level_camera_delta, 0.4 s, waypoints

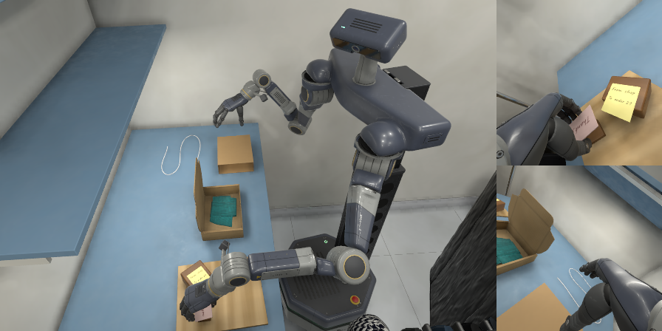R -109 806 1169, -23 97 -10, -89 -25 -38, 96, tips 15 -12 123, 21 106 124, 4 106 125, -13 107 122, -28 104 102. L -172 952 437, -1 100 -1, 99 1 10, 42, tips 16 -17 124, 21 -73 126, 4 -74 125, -12 -75 122, -27 -71 109. Base. Camera 1026, -2 67 74, 100 3 0

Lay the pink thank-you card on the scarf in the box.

R500500500 L519462550500500500499t499500500i500501500m500500500r500500500l500500500 B500500500
